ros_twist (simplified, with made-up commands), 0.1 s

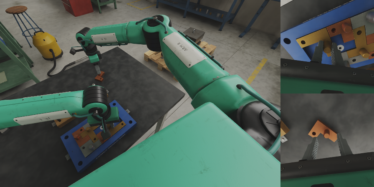R 758 -99 64, 0 1 -100, 100 -9 0, 45. L 372 -23 56, 1 0 -100, 34 94 1, 20. Base. Camera 121 -38 572, 52 -31 -79, -50 -86 0

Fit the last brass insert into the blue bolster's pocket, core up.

right_twist: {linear: {x: 0.000, y: 0.000, z: 0.000}, angular: {x: 0.00, y: 0.00, z: 0.00}}
right_gripper: {position: 0.045}
left_twist: {linear: {x: 0.000, y: 0.000, z: 0.000}, angular: {x: 0.00, y: 0.00, z: 0.00}}
left_gripper: {position: 0.033}
cmd_vel: {linear: {x: 0.000, y: 0.000}, angular: {z: 0.00}}
